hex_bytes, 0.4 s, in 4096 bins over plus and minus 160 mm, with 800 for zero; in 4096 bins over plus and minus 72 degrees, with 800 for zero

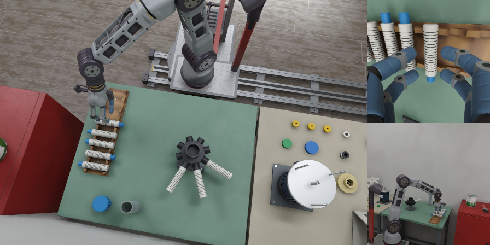R -318 968 343, -6 93 -36, 15 37 92, 31, tips 19 -24 146, 18 24 146, -18 24 147, -18 -24 146. Base. Camera 1804, 0 95 30, 100 0 0

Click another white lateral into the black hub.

7D88209F580D7F981BBFC800800800800800800800800800800800800800800800
